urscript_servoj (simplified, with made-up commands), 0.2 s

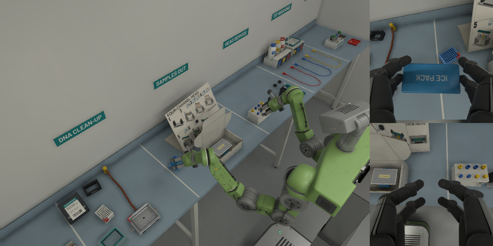R joints 12 -18 96 68 66 -143 138, 544 -250 260, 60 3 -80, 6 -100 0, 24, tips 18 -20 147, 18 20 147, -18 19 147, -18 -20 147. L joints 20 4 65 72 50 -117 107, 641 352 234, 73 7 -68, -6 -98 -17, 81, tips 18 54 148, 18 -43 147, -18 -60 146, -18 61 146. Torso joints 677. Base. Camera -82 919 1429, 54 -46 -71, -68 -73 -5
right: servoj([0.2009, -0.3080, 1.6818, 1.1925, 1.1524, -2.5027, 2.4116])
right: rq_move(207)
right: set_thumb([0.018, -0.020, 0.147])
right: set_index([0.018, 0.020, 0.147])
right: set_middle([-0.018, 0.019, 0.147])
right: set_ring([-0.018, -0.020, 0.147])
left: servoj([0.3443, 0.0726, 1.1414, 1.2591, 0.8666, -2.0489, 1.8738])
left: rq_move(92)
left: set_thumb([0.018, 0.054, 0.148])
left: set_index([0.018, -0.043, 0.147])
left: set_middle([-0.018, -0.060, 0.146])
left: set_ring([-0.018, 0.061, 0.146])
set_torso([0.677])
set_base([0.000, 0.000, 0.0000])

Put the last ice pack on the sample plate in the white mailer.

right: rq_move(206)
right: set_middle([-0.018, 0.020, 0.147])
left: servoj([0.2280, 0.0130, 1.1724, 1.2779, 0.7925, -2.0622, 1.9710])
left: rq_move(91)
left: set_middle([-0.018, -0.045, 0.147])
left: set_ring([-0.018, 0.046, 0.147])
set_base([0.000, 0.000, 0.0003])
